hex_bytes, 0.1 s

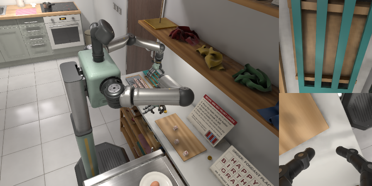R 197 994 931, 0 100 1, -100 0 -3, 36, tips 0 -27 145, 23 102 129, 0 26 146, -23 98 133. L 225 1011 1439, -2 100 0, 89 2 46, 126, tips 0 90 136, 23 -88 138, 0 -88 138, -23 -88 138. Base. Camera 1104, 4 66 75, 100 -6 0

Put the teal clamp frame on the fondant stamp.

800800800800800800B798008008008008008008008008008008008007F48138258008008000008007EF80C800800800800800800800800800800800800
